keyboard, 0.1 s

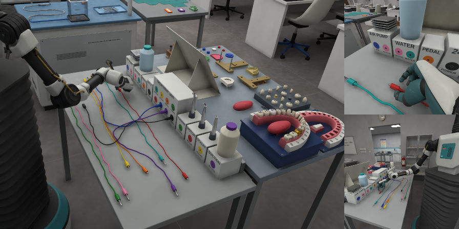R -198 992 1669, -35 81 48, 80 0 60, 13, tips 15 27 124, 15 67 125, 6 43 74, -10 40 66, -22 39 60. Base. Camera 1022, 5 57 82, 100 -9 0

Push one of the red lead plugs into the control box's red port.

> f5 w1 x1
